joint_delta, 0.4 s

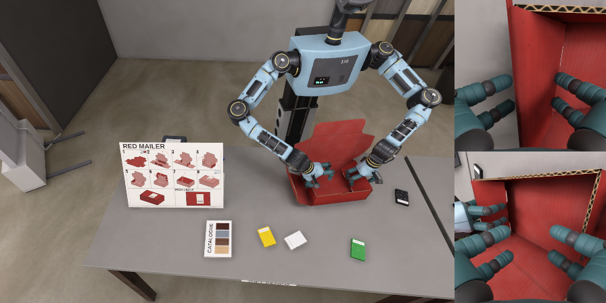R joints 48 52 -68 97 101 -54 119, 467 -102 89, 3 69 -72, -2 -72 -69, 43, tips 19 -30 114, 19 30 114, -19 30 114, -19 -30 114. L joints 68 30 -92 88 75 -69 147, 469 75 30, -1 -14 -99, -4 -99 14, 46, tips 19 35 118, 19 -27 112, -19 -27 112, -19 36 118. Torso joints 787. Base. Camera 1011 -606 986, -65 10 -75, 16 99 -1

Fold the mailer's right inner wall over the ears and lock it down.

R489493504482519502477504t500500500i500509503m500501500r500500499 L508450466456462456528495t500499500i500506497m500504497r500500500
